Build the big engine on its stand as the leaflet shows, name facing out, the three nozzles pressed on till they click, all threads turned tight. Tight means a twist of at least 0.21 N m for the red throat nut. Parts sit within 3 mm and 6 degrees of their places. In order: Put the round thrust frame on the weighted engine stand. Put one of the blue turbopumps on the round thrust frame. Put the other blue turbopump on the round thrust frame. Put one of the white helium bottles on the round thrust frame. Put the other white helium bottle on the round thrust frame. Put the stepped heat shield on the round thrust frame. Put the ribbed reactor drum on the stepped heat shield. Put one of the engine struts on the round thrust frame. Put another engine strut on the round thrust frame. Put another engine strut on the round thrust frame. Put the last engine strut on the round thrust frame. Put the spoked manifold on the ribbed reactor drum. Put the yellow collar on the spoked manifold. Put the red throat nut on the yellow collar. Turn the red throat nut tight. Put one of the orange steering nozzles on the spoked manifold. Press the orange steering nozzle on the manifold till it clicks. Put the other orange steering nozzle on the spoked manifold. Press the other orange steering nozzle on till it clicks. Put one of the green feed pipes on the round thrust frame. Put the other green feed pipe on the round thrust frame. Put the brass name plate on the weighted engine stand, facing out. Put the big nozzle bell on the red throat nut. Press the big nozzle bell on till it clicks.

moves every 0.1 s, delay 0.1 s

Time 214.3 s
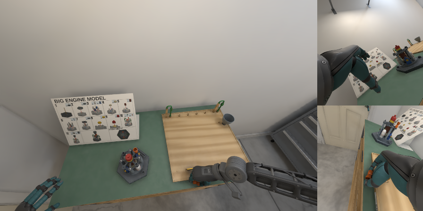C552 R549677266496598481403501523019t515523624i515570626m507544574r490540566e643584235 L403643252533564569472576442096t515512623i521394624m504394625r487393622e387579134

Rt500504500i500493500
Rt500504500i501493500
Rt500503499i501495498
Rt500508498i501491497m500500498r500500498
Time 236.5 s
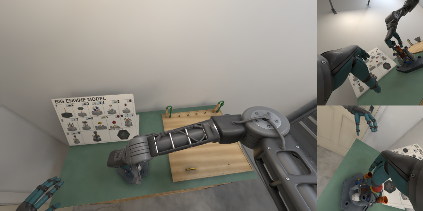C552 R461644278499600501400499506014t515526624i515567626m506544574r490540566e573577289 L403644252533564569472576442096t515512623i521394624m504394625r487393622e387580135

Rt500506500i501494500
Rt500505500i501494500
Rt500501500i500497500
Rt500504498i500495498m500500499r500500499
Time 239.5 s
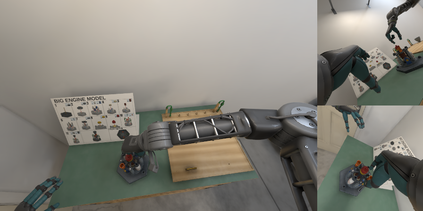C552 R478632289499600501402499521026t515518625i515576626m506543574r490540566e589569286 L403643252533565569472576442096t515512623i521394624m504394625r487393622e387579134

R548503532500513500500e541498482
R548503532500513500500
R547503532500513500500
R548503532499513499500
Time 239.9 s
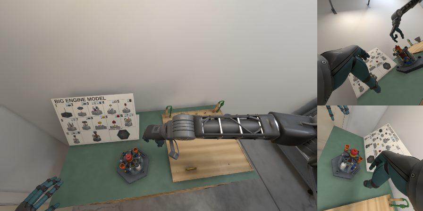C552 R495633301499600501407498537026t515518625i515576626m506543574r490540566e607569279 L403643252533564569472576442096t515512623i521394624m504394625r487393622e387579135

R548503532500513499500
R548502532500513500500e526499479
R548503531500513500500e526499478
R548502532500513500500e523499479
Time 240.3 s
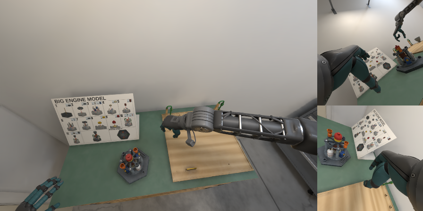C552 R517635315499600501416499555026t515518625i515576626m506543574r490540566e619570271 L403643252533565569472576442096t515512623i521394624m504394625r487393622e387579135

R548503532500513500500e519502481
R547502532500513500500e516501483
R547503532500513499500e514502485
R547503532500513499500e511502487
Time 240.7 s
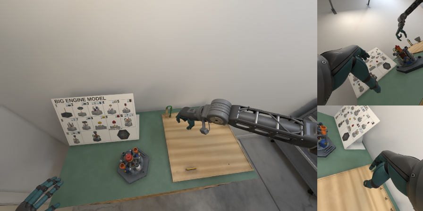C552 R536636328499600501428499569026t515518625i515576626m506543574r490540566e627571263 L403643252533564569472576442096t515512623i521394624m504394625r487393622e387579135

R548503532500513500500e510502487
R548503532500513500500e508500489
R548502531500513500500e506500492
R547502532501512500500e504500495
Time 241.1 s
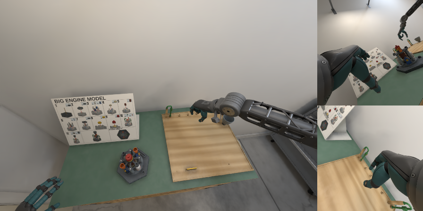C552 R553637340499600500440499580026t515518625i515576626m506543574r490540566e632571258 L403643252533564569472576442096t515512623i521394624m504394625r487393622e387579135

R548503532500513500500
R548503532500513499500
R547503532500513499500
R547503532501513500500
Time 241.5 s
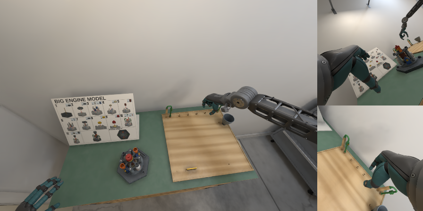C552 R575638354500600500457500590026t515518625i515576626m506543574r490540566e632572257 L403643252533564569472576442096t515512623i521394624m504394625r487393622e387579135

R548503531500513500500
R548502531500513500500e493500510
R547502532500513499500
R544504530501512499500
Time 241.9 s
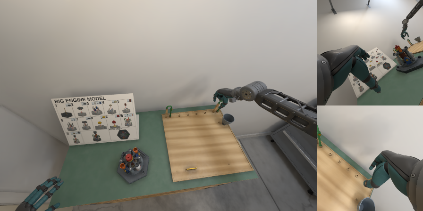C552 R594639367499600500474500596026t515518625i515576626m506543574r490540566e630573259 L403643252533564569472576442096t515512623i521394624m504394625r487393622e387579135

R539505526501511500500
R528506518501508500500
R517504512
R507504505500502499500
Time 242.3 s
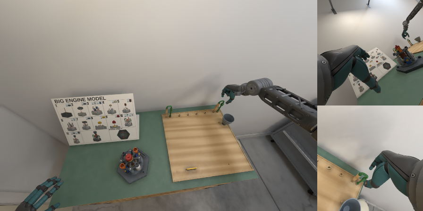C552 R608641376499600501487499599026t515518625i515576626m506543574r490540566e626575264 L403643252533564569472576442096t515512623i521394624m504394625r487393622e387579135

hold
hold
hold
R500510500t500505500i500495500
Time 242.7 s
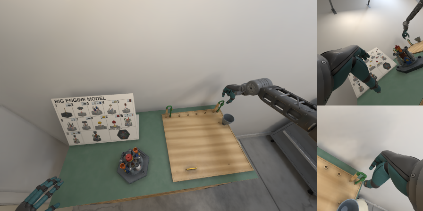C552 R609642377500600501488499599026t515518625i515576626m506543574r490540566e625575265 L403643252533564569472576442096t515512623i521394624m504394625r487393622e387579135

R500520500500499500500
R500527499t500505500i500494500
R499524500t499505500i499494500
R500518500t499504500i499494500e496504504
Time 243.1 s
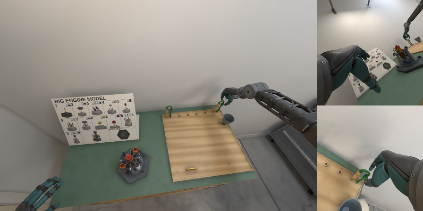C552 R609649377500600500487500599018t515524625i516570626m506543574r490540566e624578266 L403643252533565569472576442096t515512623i521394624m504394625r487393622e387579135

R500511501t500505500i500494500
R500505500t500505500i500493500
Rt500505500i501493500
Rt500505500i501493500
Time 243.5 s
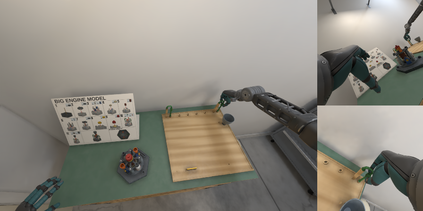C552 R609653377500600501487499599008t515530625i515562626m506543574r490540566e623579267 L403643252533564569472576442096t515512623i521394624m504394625r487393622e387579135

Rt500505500i501493500
Rt500505500i501493500
R500499500t500503499i500495498
R500497500t501508497i501491496m500500498r500500498
